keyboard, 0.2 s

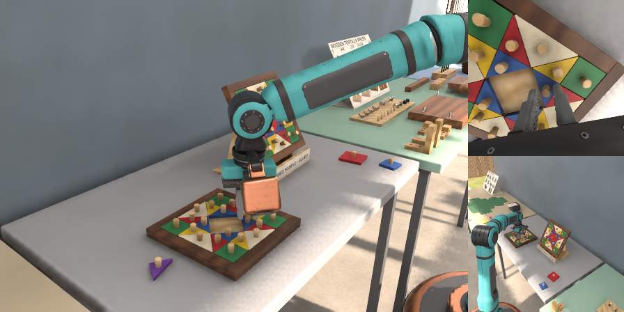R 33 478 814, 0 100 0, 99 0 12, 22. Base. Camera 526, 0 39 92, 100 -1 0

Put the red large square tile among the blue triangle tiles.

> d7 r14 w9 z9
